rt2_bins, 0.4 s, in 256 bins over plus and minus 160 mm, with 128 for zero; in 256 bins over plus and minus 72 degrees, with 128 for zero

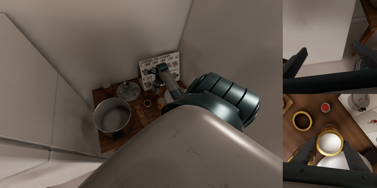R 402 -536 878, 1 0 -100, 27 -96 0, 72. L 314 374 920, 61 -27 -74, -40 -92 0, 128. Base. Head -44 56. Camera 102 -51 1635, 40 -39 -83, -70 -71 0

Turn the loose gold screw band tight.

0 128 128 144 128 130 154 88 128 128 128 128 128 128 0 128 128 128 128 128
